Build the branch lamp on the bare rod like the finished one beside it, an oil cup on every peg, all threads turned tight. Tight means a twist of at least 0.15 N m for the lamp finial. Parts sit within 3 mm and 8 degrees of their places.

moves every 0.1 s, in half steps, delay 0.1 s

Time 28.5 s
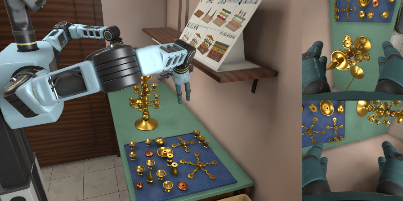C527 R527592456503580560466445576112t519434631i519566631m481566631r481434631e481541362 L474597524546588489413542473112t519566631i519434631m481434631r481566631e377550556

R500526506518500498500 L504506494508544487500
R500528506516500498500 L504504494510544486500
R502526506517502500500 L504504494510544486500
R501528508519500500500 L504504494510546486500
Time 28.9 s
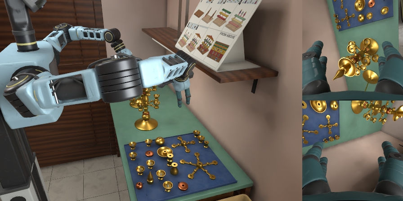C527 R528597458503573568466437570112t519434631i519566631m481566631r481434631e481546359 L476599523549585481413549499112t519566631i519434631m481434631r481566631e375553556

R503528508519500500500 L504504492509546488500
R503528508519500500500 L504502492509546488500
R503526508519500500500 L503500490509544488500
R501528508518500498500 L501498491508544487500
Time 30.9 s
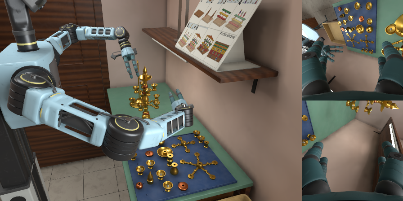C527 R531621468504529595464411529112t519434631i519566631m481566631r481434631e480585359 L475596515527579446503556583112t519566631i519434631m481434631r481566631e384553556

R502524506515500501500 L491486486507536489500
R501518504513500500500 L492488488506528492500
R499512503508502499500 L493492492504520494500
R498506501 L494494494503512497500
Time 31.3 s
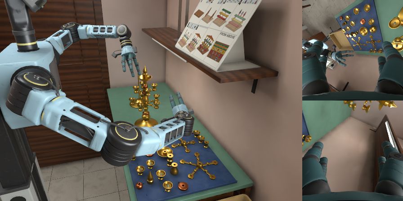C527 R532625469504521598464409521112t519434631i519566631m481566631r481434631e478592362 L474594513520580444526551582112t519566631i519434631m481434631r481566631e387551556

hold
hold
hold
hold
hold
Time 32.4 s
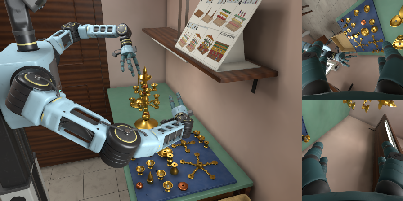C527 R532625470505519598464409519112t519434631i519566631m481566631r481434631e478593362 L473593513518581444531550581112t519566631i519434631m481434631r481566631e387551556

R496498501504500499500
R491496510507504495500
R485494522511510490500
R482490534516518486500
R481486536520526480500
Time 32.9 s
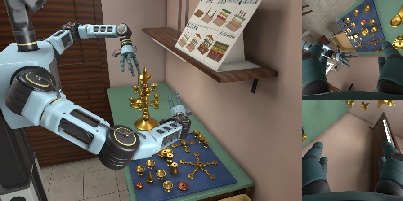C527 R531625471507516598462409517112t519434631i519566631m481566631r481434631e477595363 L473593513518581444531550581112t519566631i519434631m481434631r481566631e387551556

R487480528522538477500
R500476506519552476500
R518480474513566478500
R538492427504578482500
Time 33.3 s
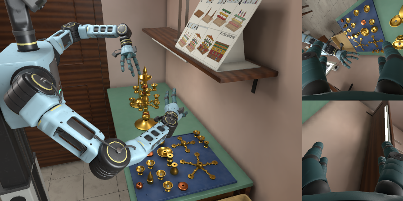C527 R530621477532501595453413517112t519434631i519566631m481566631r481434631e469606363 L473593513518581444531550581112t519566631i519434631m481434631r481566631e387551556

R554512372489590487500
R560538313471598496500e362584483
R552566258455602505500e349572482
R526592210441600519500e336558480
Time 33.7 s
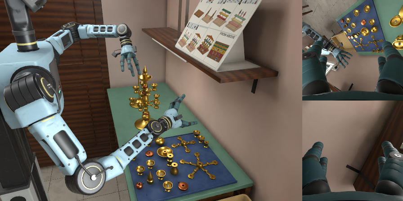C527 R540624454574504567463419546112t519434631i519566631m481566631r481434631e451621360 L473593513518581444531550581112t519566631i519434631m481434631r481566631e387551556

R489608179430596529500e335538478
R450608163422588538500e338520480
R411598169421578545500e349504482
R385576191425566550500e363490485
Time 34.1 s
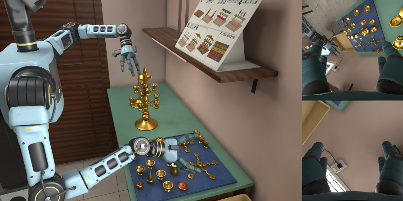C527 R538642400592536513510444582112t519434631i519566631m481566631r481434631e424628354 L473593513518581444531550581112t519566631i519434631m481434631r481566631e387551556

R371554230433556551500e383482489
R374530278442546546500e406478493
R390514329455536540500e430480495
R418504385468524529500e453486500
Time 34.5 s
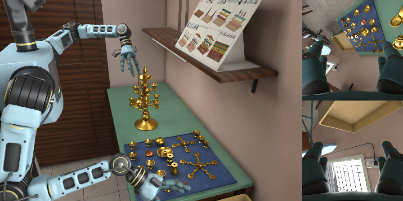C527 R516651355576557469546486588112t519434631i519566631m481566631r481434631e402625351 L473593512518581444531550581112t519566631i519434631m481434631r481566631e387551556

R451500435483516517500
R479500471492508507500
hold
hold
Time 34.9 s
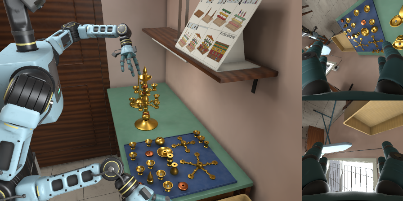C527 R508652343567560457554500584112t519434631i519566631m481566631r481434631e396623350 L473593513518581444531550581112t519566631i519434631m481434631r481566631e388551556

hold
hold
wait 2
B502505504
B505514511
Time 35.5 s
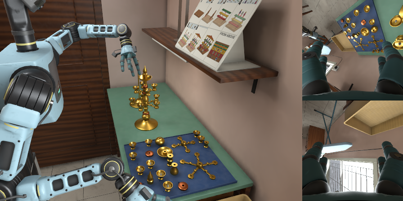C527 R508652343567560457554500584112t519434631i519566631m481566631r481434631e396623351 L473593513518581444531550581112t519566631i519434631m481434631r481566631e388551556

B509525519
R497494510 B513535526
B517544534
B519551540
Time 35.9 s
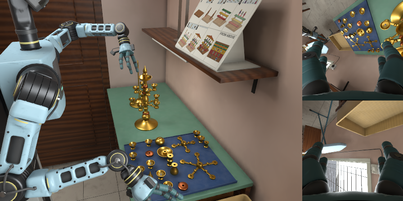C527 R512652358569560460550500587112t519434631i519566631m481566631r481434631e400623361 L469593525521581445527549583112t519566631i519434631m481434631r481566631e381551565

B520558545
B522563548
B523566550
B523566551
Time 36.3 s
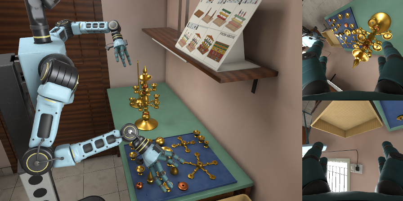C527 R519652399573560469539500592112t519434631i519566631m481566631r481434631e407623388 L456593560527581448516550585112t519566631i519434631m481434631r481566631e364551588

B523566551
B522564549
B521560546
B519554542
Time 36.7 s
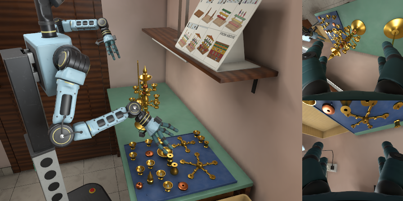C527 R520652449577560479526500597112t519434631i519566631m481566631r481434631e412623421 L435593599535581452504550587112t519566631i519434631m481434631r481566631e340551613

B517547536
B514539530
B511529522
B507519515
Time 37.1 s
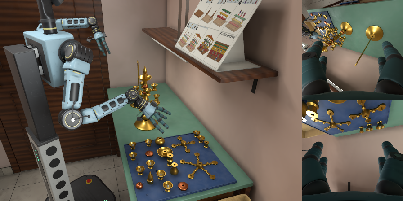C527 R516651485579560488515501599112t519434631i519566631m481566631r481434631e412623445 L416593625540580456495550586112t519566631i519434631m481434631r481566631e320551628

B504509507
hold
hold
hold
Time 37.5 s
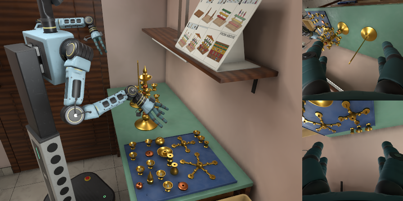C527 R515651494579560490512500599112t519434631i519566631m481566631r481434631e412623451 L410593631541581457492550586112t519566631i519434631m481434631r481566631e315551632

hold
hold
R494500500501500502500t500511500i500490500m500490500r500511500
R491506499501500504500t500512500i500488500m500488500r500512500
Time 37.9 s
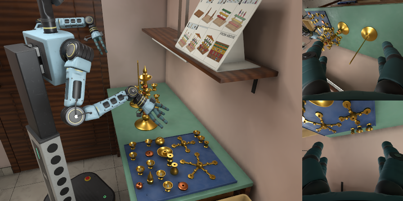C527 R515652493579560490512500599112t519434631i519566631m481566631r481434631e412623451 L411593631541581457492550586112t519566631i519434631m481434631r481566631e315551632

R482524498501502508500t500511500i500489500m500489500r500511500
R470546500502506512500t500511499i500490499m500490499r500510499
R458568502502512518500t500511500i500489500m500489500r500511500
R449584506504518522500t500502500i500496500m500496500r500504500
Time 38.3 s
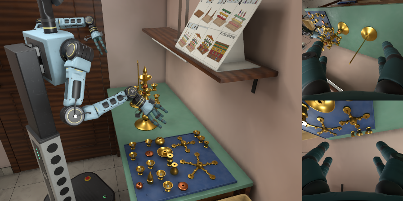C527 R514654493577562490513500599092t519446631i519555631m481555631r481445631e411623452 L411593631541581457492550586112t519566631i519434631m481434631r481566631e315551632

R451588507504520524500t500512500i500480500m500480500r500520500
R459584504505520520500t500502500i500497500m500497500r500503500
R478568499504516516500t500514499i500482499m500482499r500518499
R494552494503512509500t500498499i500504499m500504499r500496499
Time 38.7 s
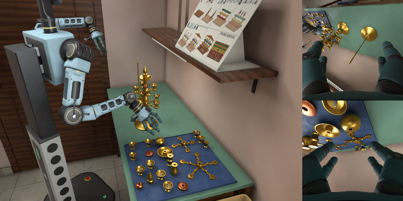C527 R505670495567572483524500597066t519458631i519540632m481540632r481460632e407625458 L411593631541581457492550586112t519566631i519434631m481434631r481566631e315551632

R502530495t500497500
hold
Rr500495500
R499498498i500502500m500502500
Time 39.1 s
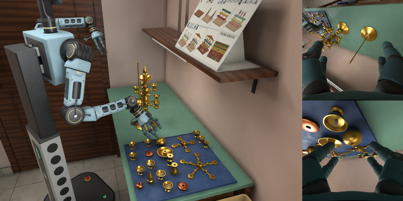C527 R504677494563575481529500596069t519457631i519542631m481542631r481458631e407627460 L411593631541581457492550586112t519566631i519434631m481434631r481566631e315551632

hold
R501496496
R504488494501496502500
R509480490502492506500
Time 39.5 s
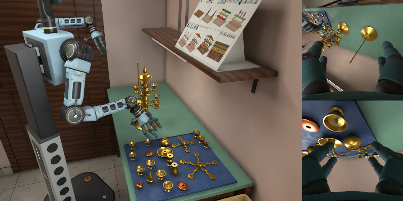C527 R504676494563575481529500596072t519456631i519544631m481544631r481456631e407626460 L411593631541581457492550586112t519566631i519434631m481434631r481566631e315551632

R512480487502484512500
R514486485504478516500
R514492485503470520500
R515498482504464522500
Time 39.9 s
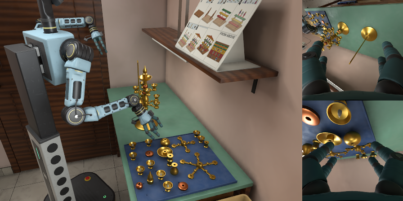C527 R506674492559580488520500598072t519456631i519544631m481544631r481456631e410625456 L411593631541581457492550586112t519566631i519434631m481434631r481566631e315551632

R515500482502460523500
R515504482502458523500
R514504485500456519500
R514502485499454515500
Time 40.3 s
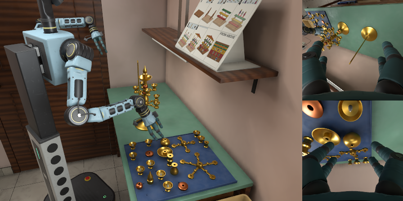C527 R508674490549587501496500600072t519456631i519544631m481544631r481456631e418621447 L411593631541581457492550586112t519566631i519434631m481434631r481566631e315551632

R512502485498454511500
R512500485498452507500
R510500486500452500500
R510500486502452495500
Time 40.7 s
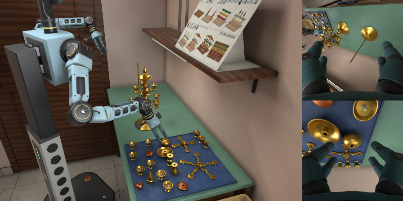C527 R511675488541590513469501595072t519456631i519544631m481544631r481456631e425614439 L411593631541581457492550586112t519566631i519434631m481434631r481566631e315551632

R507500485505454490500e508464468
R505498485508456487500e502466470
R503500486511458483500
R502500489515460482500
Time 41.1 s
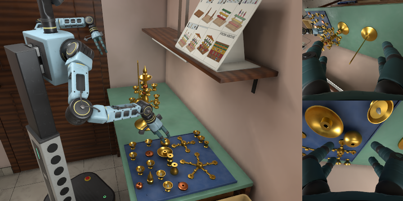C527 R512675486541587527444500583072t519456631i519544631m481544631r481456631e427607432 L411593631541581457492550586112t519566631i519434631m481434631r481566631e315551632

R502502489517464481500
R503504490517468481500
R504506492515476484500
R505508496512484487500
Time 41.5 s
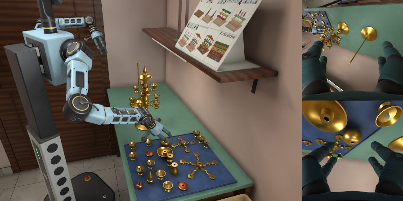C527 R513675485542580542429500571072t519456631i519544631m481544631r481456631e428601428 L411593631541581457492550586112t519566631i519434631m481434631r481566631e315551632

R504506499
R502502499503496497500
hold
hold
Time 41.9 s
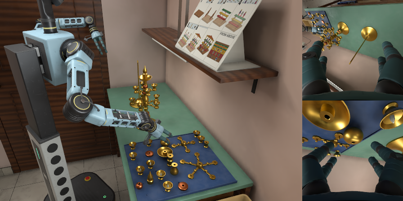C527 R514676485543576549424500565072t519456631i519544631m481544631r481456631e429600427 L411593631541581457492550586112t519566631i519434631m481434631r481566631e315551632

hold
R503508508
R507520514
R514530522
R518536526
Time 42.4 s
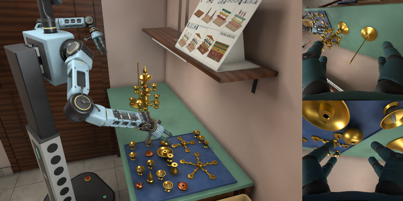C527 R514677486543576549424500565072t519456631i519544631m481544631r481456631e430601428 L411593630541581457492550586112t519566631i519434631m481434631r481566631e315551632

R520536525
R516534522
R514528516
R508520512
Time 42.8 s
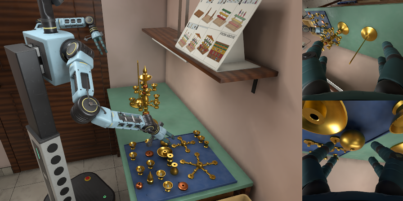C527 R518684490543576550424500565072t519456631i519544631m481544631r481456631e434605432 L411593631541581457492550586112t519566631i519434631m481434631r481566631e315551632

R505510507
hold
hold
hold
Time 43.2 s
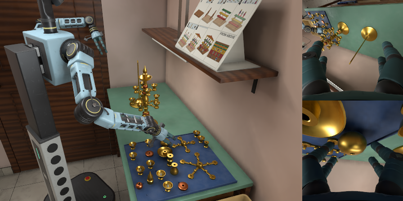C527 R519686492543576549424500565072t519456631i519544631m481544631r481456631e436607434 L411593631541581457492550586112t519566631i519434631m481434631r481566631e315551632

R497500499t500511500i500488500m500488500r500512500
R497502499500498500500t500512500
R497502499500496500500t500511500i500488500m500488500r500512500
Rt500512500i500488500m500488500r500512500
R497500499502496499500t500499500i500488500m500488500r500512500
